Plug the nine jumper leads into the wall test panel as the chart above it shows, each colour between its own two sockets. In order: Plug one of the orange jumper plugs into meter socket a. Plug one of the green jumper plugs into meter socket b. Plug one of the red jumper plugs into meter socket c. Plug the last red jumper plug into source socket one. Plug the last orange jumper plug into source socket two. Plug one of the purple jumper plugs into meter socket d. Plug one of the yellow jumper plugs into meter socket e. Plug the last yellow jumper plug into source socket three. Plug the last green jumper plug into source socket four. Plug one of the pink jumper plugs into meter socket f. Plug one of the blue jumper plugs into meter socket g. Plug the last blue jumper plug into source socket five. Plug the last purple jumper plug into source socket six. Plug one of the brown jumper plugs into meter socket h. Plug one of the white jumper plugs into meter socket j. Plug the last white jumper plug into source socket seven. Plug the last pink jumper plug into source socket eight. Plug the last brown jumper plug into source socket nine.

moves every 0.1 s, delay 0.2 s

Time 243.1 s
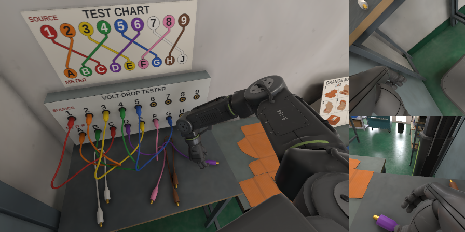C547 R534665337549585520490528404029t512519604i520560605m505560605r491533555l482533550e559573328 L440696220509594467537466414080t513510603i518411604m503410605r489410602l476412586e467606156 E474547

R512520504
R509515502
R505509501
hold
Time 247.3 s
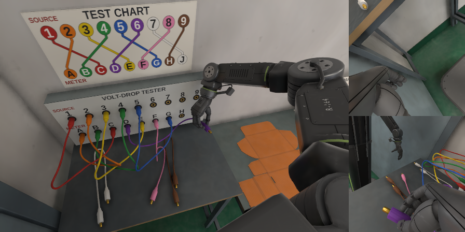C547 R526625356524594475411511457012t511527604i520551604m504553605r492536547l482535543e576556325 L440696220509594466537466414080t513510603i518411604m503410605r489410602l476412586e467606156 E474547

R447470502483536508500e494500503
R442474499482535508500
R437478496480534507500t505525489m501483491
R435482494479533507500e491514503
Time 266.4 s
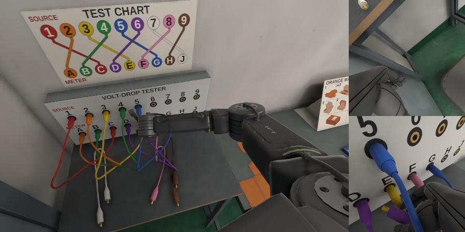C547 R463646357439579510559536573027t513520605i520559605m505559605r492534555l482533550e548588324 L440696220509594466537466414080t513510603i518411604m503410605r489410602l476412586e468606156 E474547

Rt500501500i500494500m500495500
R500500499t500505499i500497499m500498499
Rt501512497i499494498m500494497r500500498l500500498
Rt502518495i499492497m500491496
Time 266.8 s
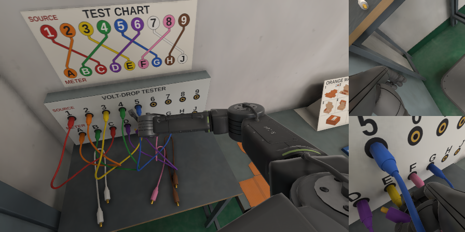C547 R463646357439579510559536573018t512522605i520552606m505553606r492534555l482533550e548588323 L440696220509594466537466414080t513510603i518411604m503410605r489410602l476412586e467606156 E474547

Rr500500497l501500498
R501497498l501501498
R503494498r500500498
R506490497r500500498l500500498e506493503
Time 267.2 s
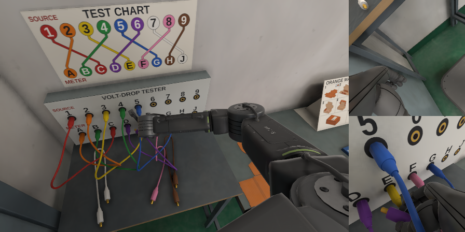C547 R463646357439579510559536573015t512524605i520551605m506553606r492534553l482533548e548588323 L440696220509594466537466414080t513510603i518411604m503410605r489410602l476412586e467606156 E474547

R510486497
R516481495r500500498l500500498
R520477494
R523475493r500500498l500500498
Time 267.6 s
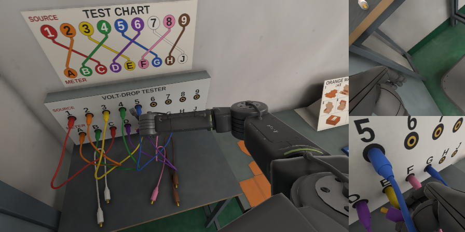C547 R466643357439578510559536573015t512524605i520551605m506552605r492534551l482534546e551586324 L441696220509594466537466414080t513510603i518411604m503410605r489410602l476412586e468606156 E474547

R523477493
R518483494
Rr500501499l500501499
hold
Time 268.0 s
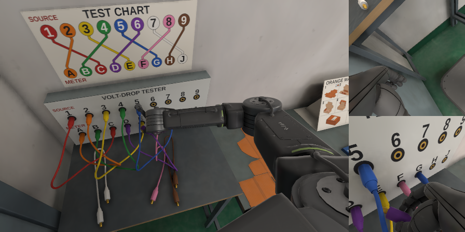C547 R472636355439578510559536573015t512524605i520551605m506552605r492534549l482534544e559582324 L440696220509594466537466414080t513510603i518411604m503410605r489410602l476412586e467606156 E474547

hold
hold
R504497499499502504500t502520493i498490497m499490496r499501499
R508495499498504508500t503527489i498487495m498487494
R512492500496507514500i497486495m498486494
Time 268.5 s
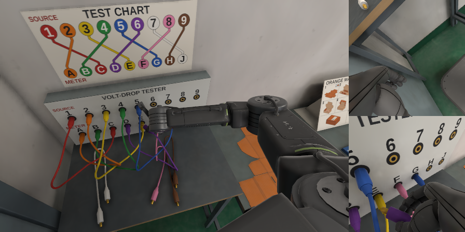C547 R473635355439578510558536573015t512524605i520551605m506552605r492535548l482535543e560582324 L440696220509594466537466414080t513510603i518411604m503410605r489410602l476412586e467606156 E474547

R515489500494509519500t503527489m499486493e531498491
R516488502492511523500r500501500e535496489
R516488502491512525500e536501485
R514488503490512526500e534508481
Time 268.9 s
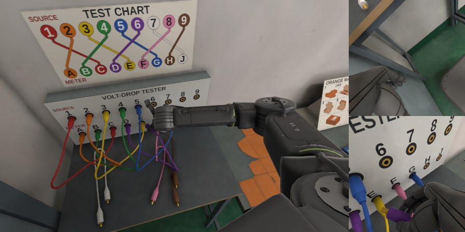C547 R476633355429569512557548566014t512525604i519551606m505552606r491535547l482535543e568582322 L440696220509594466537466414080t513510603i518411604m503410605r489410602l476412586e467606156 E474547

R513490502488512526500e531515478
R511491503487512526500e527518476
R509492504486512526500e522520476
R507493505486511525500e517521476
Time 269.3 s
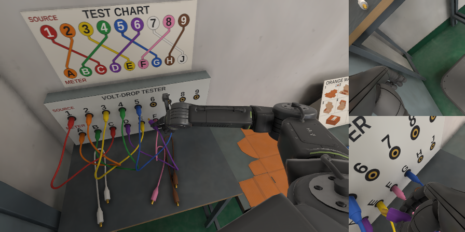C547 R480629356414549515549569553014t511525605i519550605m505552605r491536547l482535543e578585316 L440696220509594467537466414080t513510603i518411604m503410605r489410602l476412586e467606156 E474547

R505494506485511524500e513523477
R503495506484510524500e508524478
R502496506482510523500e506521481
R501497506481510523500
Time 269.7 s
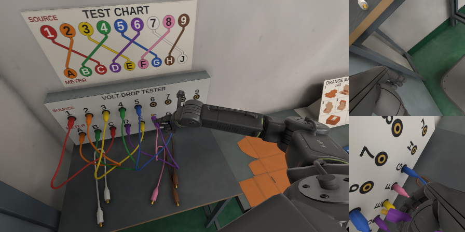C547 R482626358406528520534587535014t511525605i519550605m505552605r491536547l482535543e582592309 L440696220509594467537466414080t513510603i518411604m503410605r489410602l476412586e467606156 E474547

R501497506480509522500
R500498507480509522500
R499498507480508520500
R498499507482506517500
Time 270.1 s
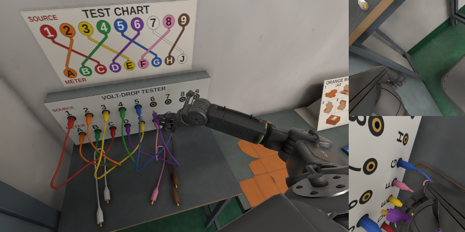C547 R482625360404510526513598513014t511525604i519550605m505552605r491536547l482535543e583596305 L440695220509594467537466414080t513510603i518411604m503410605r489410602l476412586e467606156 E474547

R497498507486504514500t506527489
R498499505491503509500
hold
hold
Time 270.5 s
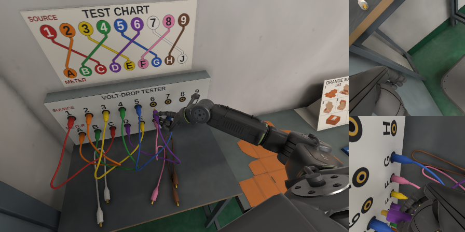C547 R481624363405498531496600494014t511525605i519550605m505552605r491536547l482535543e582597304 L440695220509594467537466414080t513510603i518411604m503410605r489410602l476412586e467606156 E474547

hold
hold
hold
hold
R499499499
